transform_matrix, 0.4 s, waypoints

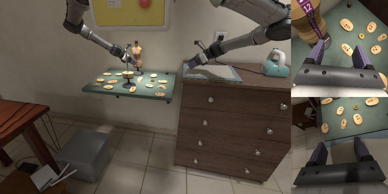R 338 -260 1027, 3 80 -60, 100 -4 0, 67. L 503 206 971, 46 -65 -61, -82 -58 0, 71. Base. Camera -642 -207 1340, 83 23 -51, 25 -97 -3
right matrix: 0.023 0.999 0.033 0.338 0.595 -0.040 0.803 -0.260 0.804 0.002 -0.595 1.027; gripper: 0.067
left matrix: 0.353 -0.815 0.459 0.503 -0.493 -0.579 -0.649 0.206 0.795 0.003 -0.607 0.971; gripper: 0.071
base: 0.000 0.000 0.000

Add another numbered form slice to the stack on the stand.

right matrix: 0.022 0.999 0.034 0.338 0.595 -0.040 0.803 -0.260 0.804 0.002 -0.595 1.027
left matrix: 0.645 -0.522 0.558 0.504 -0.392 -0.853 -0.344 0.241 0.656 0.003 -0.755 0.959
